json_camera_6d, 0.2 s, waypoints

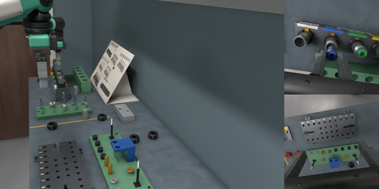R -279 -50 704, -5 92 38, -40 -37 84, 110. L -462 -178 1390, -6 93 37, -38 -37 85, 24. Base. Camera 568, 6 -92 -38
{"right": {"position": [-0.279, -0.050, 0.704], "rotation": [-0.915, 0.107, -0.389, -0.400, -0.365, 0.841], "gripper": 0.110}, "left": {"position": [-0.462, -0.178, 1.390], "rotation": [-0.921, 0.094, -0.378, -0.385, -0.367, 0.847], "gripper": 0.024}, "base": [0.000, 0.000, 0.000]}

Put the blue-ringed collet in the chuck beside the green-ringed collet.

{"right": {"position": [-0.279, -0.050, 0.704], "rotation": [-0.915, 0.107, -0.389, -0.400, -0.365, 0.841], "gripper": 0.110}, "left": {"position": [-0.464, -0.152, 1.402], "rotation": [-0.922, 0.095, -0.376, -0.384, -0.368, 0.847], "gripper": 0.000}, "base": [0.000, 0.000, 0.000]}
